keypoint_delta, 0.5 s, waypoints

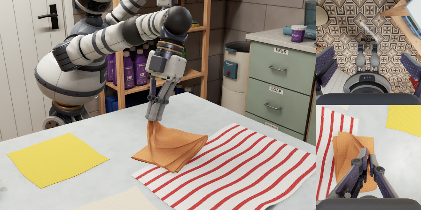R -14 348 801, -26 92 -30, -81 -5 58, 4. L 26 255 1390, 0 100 0, -16 0 -99, 120. Camera 451, 0 38 93, 100 1 0

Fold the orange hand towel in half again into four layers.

R505494500495499499502499494 L500500500
